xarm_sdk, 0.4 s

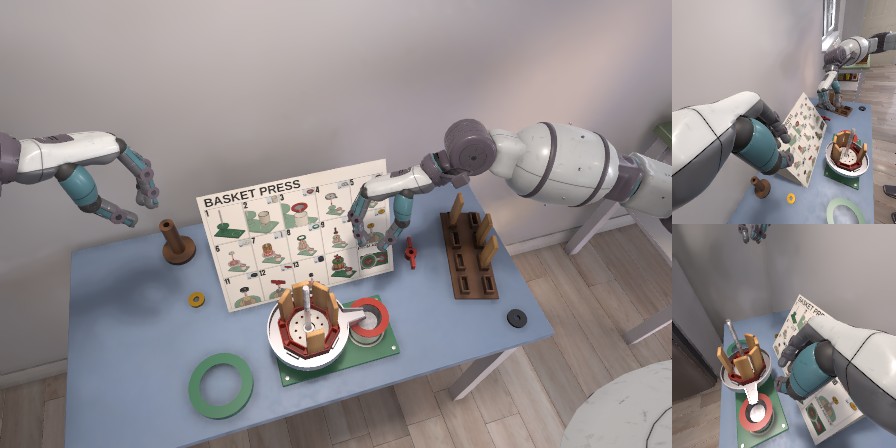R 619 -76 263, -35 42 -83, 75 66 2, 18, tips 21 39 153, 29 77 154, 6 77 154. L 737 294 463, -26 -24 -94, -50 86 -8, 16, tips 22 -40 153, 30 -76 155, 6 -76 154. Base. Camera 248 231 1018, 48 -28 -83, -48 -88 3
right.set_servo_cartesian([618.8, -76.2, 262.8, 178.6, -33.4, 132.4])
right.set_gripper_position(129)
right.move_thumb(21.4, 38.8, 152.8)
right.move_index(29.4, 77.4, 154.3)
right.move_middle(5.5, 77.2, 154.4)
left.set_servo_cartesian([737.1, 293.6, 462.9, -175.0, -20.0, -151.4])
left.set_gripper_position(115)
left.move_thumb(21.7, -39.8, 153.3)
left.move_index(30.2, -76.4, 154.5)
left.move_middle(6.2, -76.4, 154.3)
base.move(0.0, 0.0, 0.0)

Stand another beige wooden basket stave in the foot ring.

right.set_servo_cartesian([615.9, -179.2, 243.9, 179.1, -33.9, 137.6])
right.set_gripper_position(127)
right.move_thumb(21.6, 38.8, 152.9)
left.set_servo_cartesian([737.0, 293.6, 463.0, -175.1, -20.0, -151.4])
left.set_gripper_position(119)
left.move_thumb(21.8, -39.6, 153.4)
left.move_index(30.2, -77.2, 154.6)
left.move_middle(6.3, -76.8, 154.3)
base.move(-0.1, -0.1, 0.0)
